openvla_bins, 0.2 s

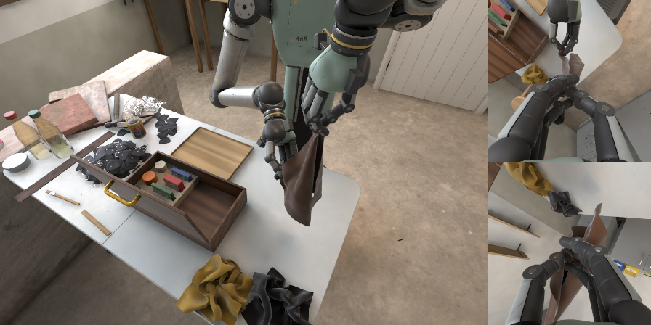R 105 27 693, 12 95 -28, 83 5 55, 0, tips 0 -7 145, 23 -6 144, 0 8 149, -23 -6 144. L 148 -79 498, -5 63 77, 99 -9 13, 0, tips 0 5 144, 23 5 144, 0 -11 149, -23 1 145. Base. Camera 729, -4 -67 -74

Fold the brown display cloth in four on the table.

124 123 125 127 124 120 0 128 128 128 128 128 128 128 128 128 128 128 128 130 128 127 130 124 129 0 128 128 128 128 128 128 128 128 128 128 128 128 128 128 128
